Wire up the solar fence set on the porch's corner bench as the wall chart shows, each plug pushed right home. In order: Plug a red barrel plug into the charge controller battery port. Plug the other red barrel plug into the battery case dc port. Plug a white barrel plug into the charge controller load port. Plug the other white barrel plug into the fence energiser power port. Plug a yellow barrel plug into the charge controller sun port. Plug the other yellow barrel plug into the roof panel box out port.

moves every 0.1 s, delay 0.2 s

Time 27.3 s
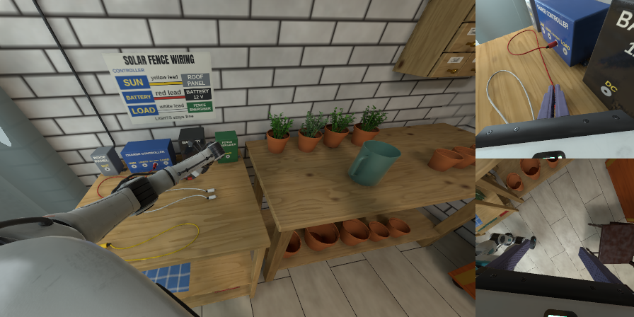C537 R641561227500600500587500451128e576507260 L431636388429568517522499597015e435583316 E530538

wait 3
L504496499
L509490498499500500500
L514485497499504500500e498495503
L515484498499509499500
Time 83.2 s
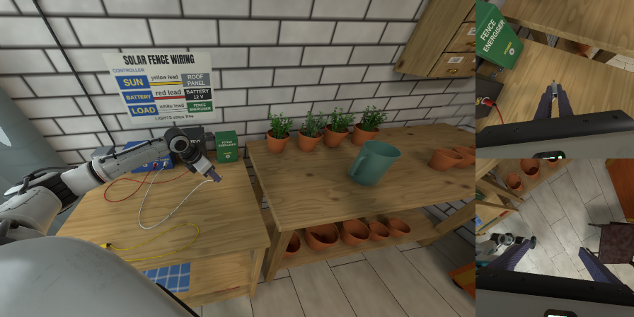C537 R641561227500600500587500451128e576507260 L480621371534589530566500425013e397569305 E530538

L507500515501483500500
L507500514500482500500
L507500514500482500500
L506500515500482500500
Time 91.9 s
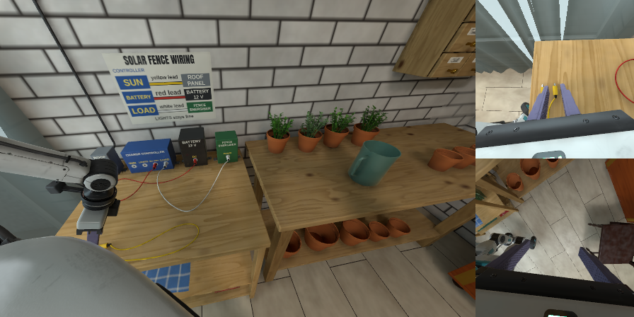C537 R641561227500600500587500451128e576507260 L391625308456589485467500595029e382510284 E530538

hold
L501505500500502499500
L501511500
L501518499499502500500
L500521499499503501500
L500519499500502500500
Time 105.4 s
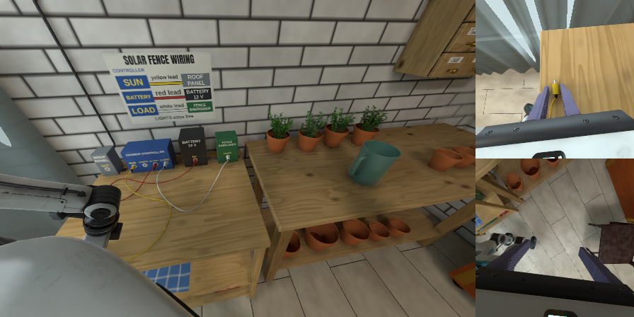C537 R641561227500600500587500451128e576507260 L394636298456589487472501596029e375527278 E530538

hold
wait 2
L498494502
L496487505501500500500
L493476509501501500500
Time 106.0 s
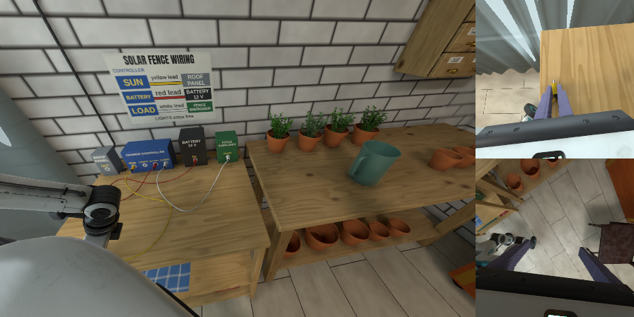C537 R641561227500600500587500451128e576507260 L394636298456589487472501596013e375527278 E530538

L489469515500503501500
L485472521500508501500
L482479526500513500500
L481489526500516500500
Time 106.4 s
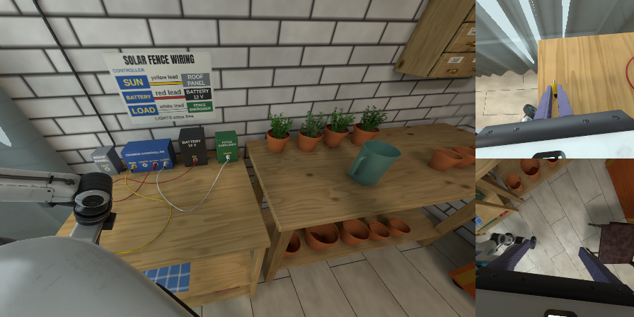C537 R641561227500600500587500451128e576507260 L391626302456589488474500597013e374521272 E530538

L482497526500518501500
L483500526500518501500e499498495
L483500526501518500500
L483500525501518500500
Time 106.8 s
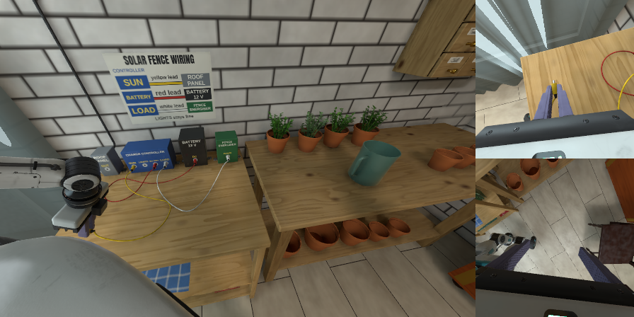C537 R641561227500600500587500451128e576507260 L383621313454589499497500600013e374517268 E530538

L483500524500518500500
L484499525500518500500
L484499525500518500500
L484500525501518500500
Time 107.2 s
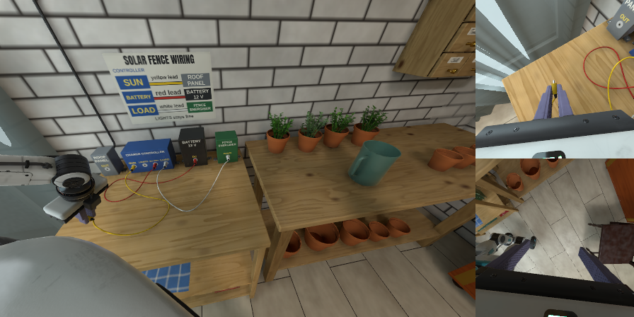C537 R641561227500600500587500451128e576507260 L375621325455589511525500597013e374516265 E530538

L484500525501518500500
L484500525500518500500
L484500525500518500500
L485500525500519500500
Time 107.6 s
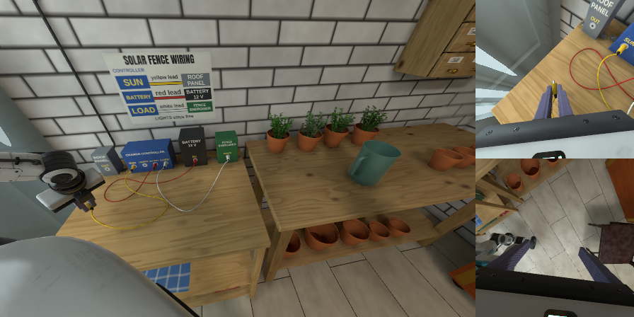C537 R641561227500600500587500451128e576507260 L368621336461589524551500586013e374514264 E530538

L485499525501519501500
L485499524501518500500
L486500524500518500500e499506505
L486500524500518500500e498510506
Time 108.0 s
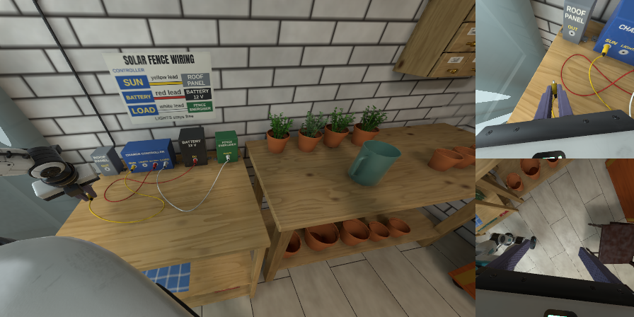C537 R641561227500600500587500451128e576507260 L361621347469589534573500568013e375514266 E530538

L485499524500518501500
L484499524500518501500
L485500524500518500500
L486503526500516500500
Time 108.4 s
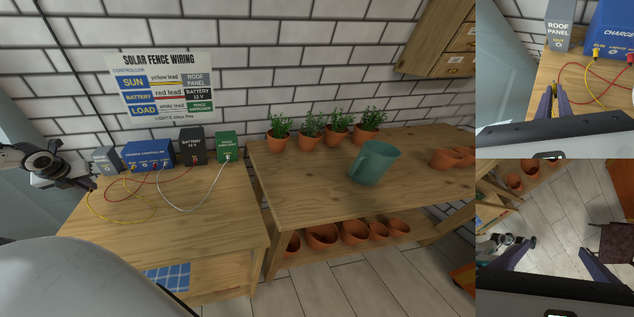C537 R641560227500600500587500451128e576507260 L354621358479589541589500545013e374518269 E530538

L487506530501514501500
L490510532501509501500
L492512530500505501500
L495510523
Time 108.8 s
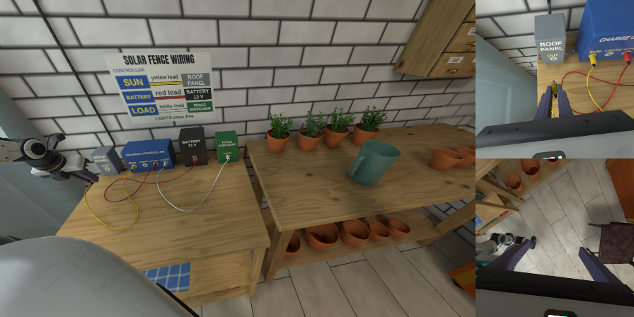C537 R641560227500600500587500451128e576507260 L348622370490589545597499522013e373529275 E530538

L497507515
L498503507
hold
hold
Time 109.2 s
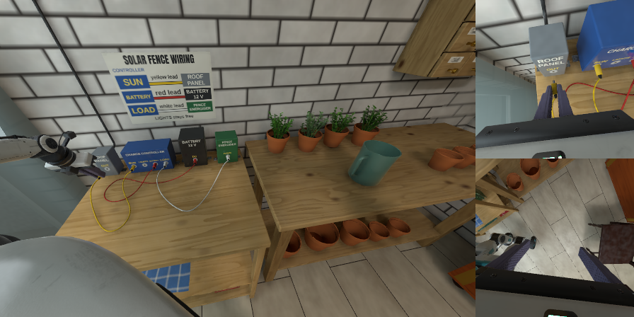C538 R641560227500600500587500451128e576507260 L345626380492589545598500518013e377537286 E530538

hold
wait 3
L500500506
L500500511
L501501513
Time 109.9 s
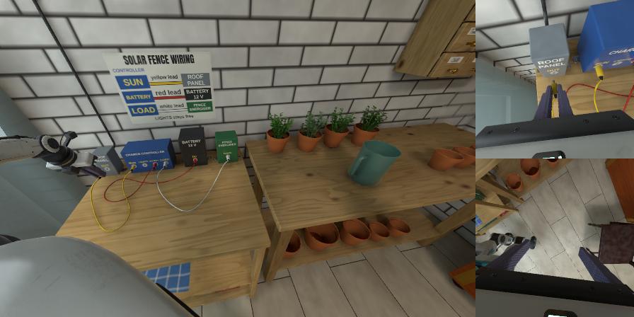C537 R641560227500600500587500451128e576507260 L345626381492589545598500518013e377537286 E530538

L500500512
L499500511
L498500510
L498500511
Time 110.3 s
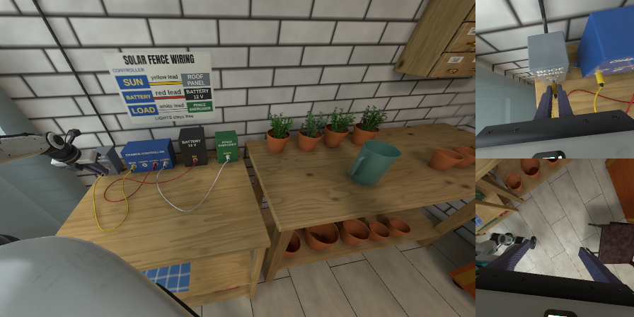C538 R641560227500600500587500451128e576507260 L345626386492589545598500518013e379540291 E530538

L498500513
L498500512
hold
hold
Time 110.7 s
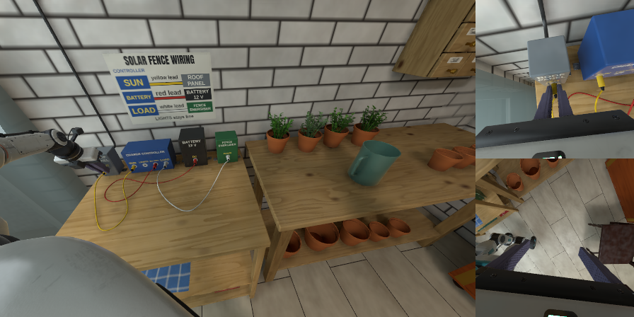C537 R641561227500600500587500451128e576507261 L344627389492590544598500518013e382543296 E530538

L499499505
L499500503
L500500500
L500499498
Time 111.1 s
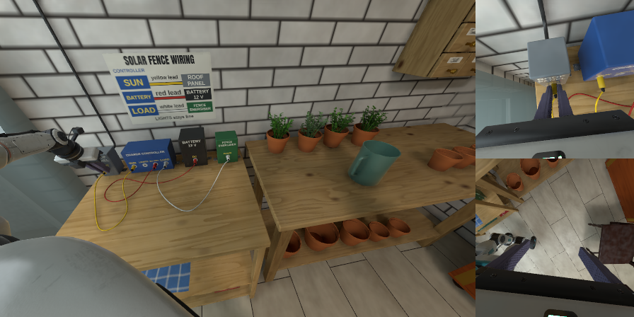C537 R641561227500600500587500451128e576507261 L344627389492590544598500518013e382542296 E530538

hold
hold
hold
L501499498500500500516
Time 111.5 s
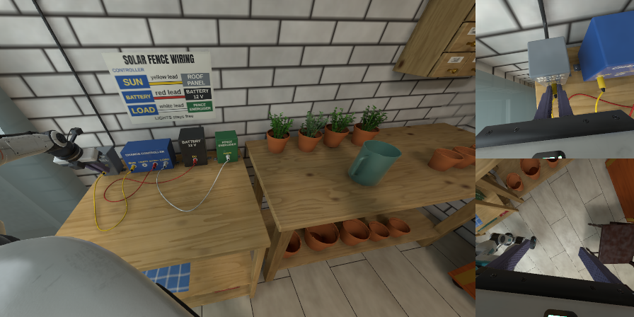C538 R641560227500600500587500451128e576507260 L345627388492589545598500518013e381541293 E530538

hold
hold
hold
hold
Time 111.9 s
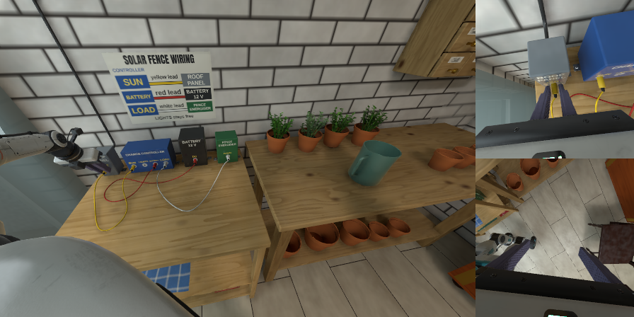C538 R641560227500600500587500451128e576507260 L345627388492589545598500518029e381541293 E530538

hold
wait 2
L500496498
L501491495
L503483490
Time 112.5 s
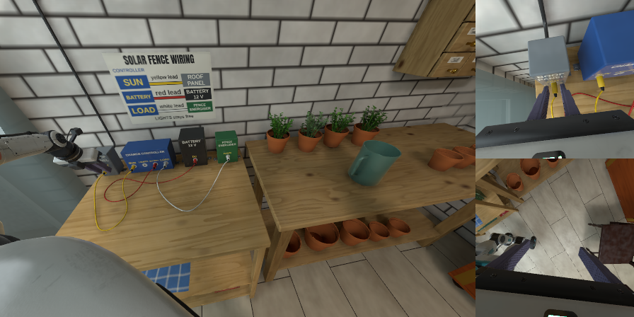C537 R641560227500600500587500451128e576507260 L345626388492589546598500518029e380541293 E530538

L506477485500500500514
L512474479
L518474474499500499528
L522474472
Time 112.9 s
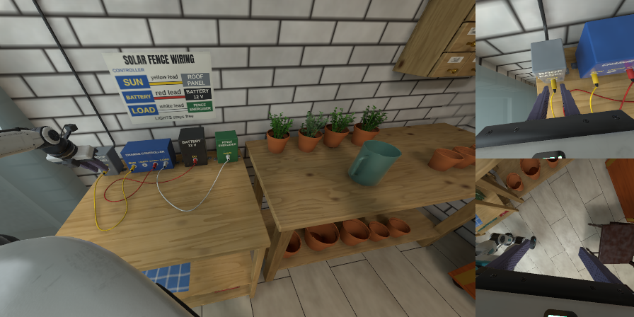C537 R641560227500600500587500451128e576507260 L346619383491589546598500518029e377536286 E530538

L524475472500500500529e492483464
L522478475e495485468
L518482479500501499504
L512488485
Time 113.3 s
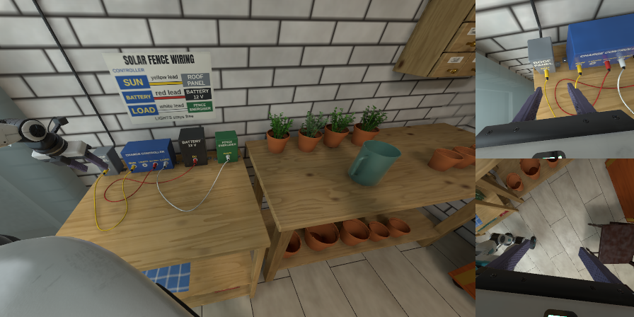C537 R641561227500600500587500451128e576507260 L355608372491589545598501519066e372527269 E530538

L508493491499500499500
L504497496
hold
hold
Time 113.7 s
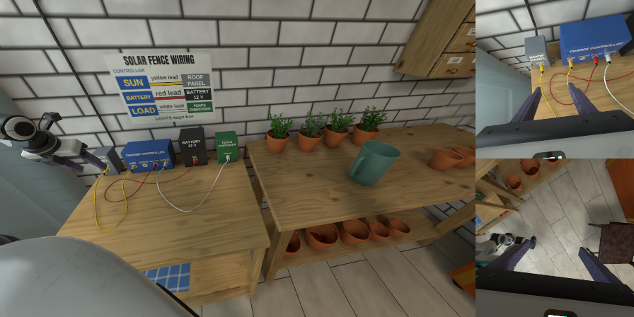C537 R641561227500600500587500451128e576507260 L361602365491589545598501518070e372523261 E530538

hold
hold
hold
hold
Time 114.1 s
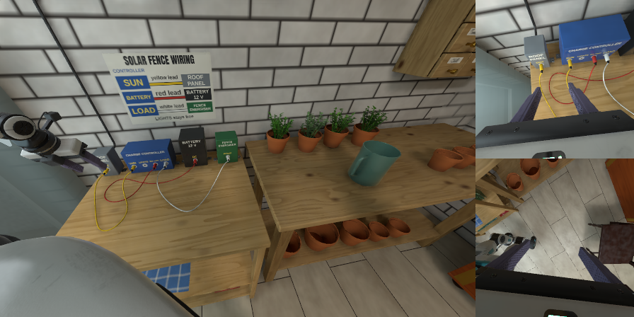C537 R641561227500600500587500451128e576507260 L362602364492589545598500518070e372523261 E530538

hold
hold
hold
hold
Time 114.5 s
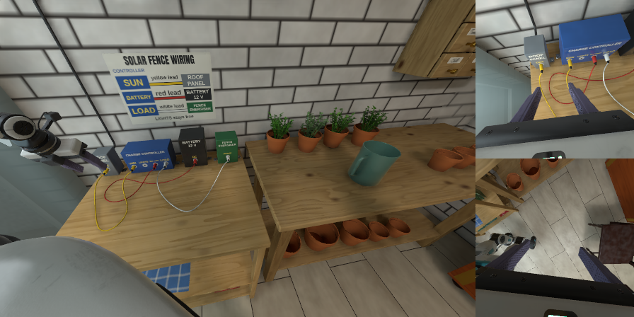C537 R641561227500600500587500451128e576507260 L361602364492589545598500518070e372523261 E530538

hold
hold
hold
hold
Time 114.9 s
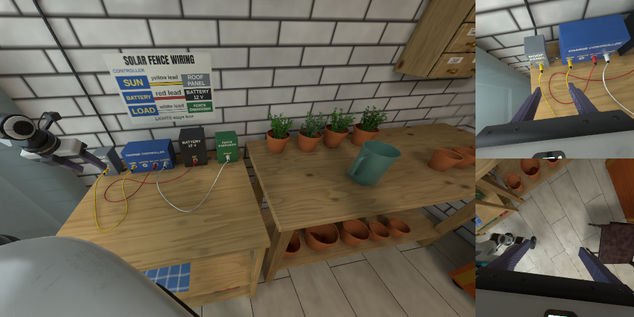C537 R641561227500600500587500451128e576507260 L361602364492589545598500518070e372523261 E530538

done
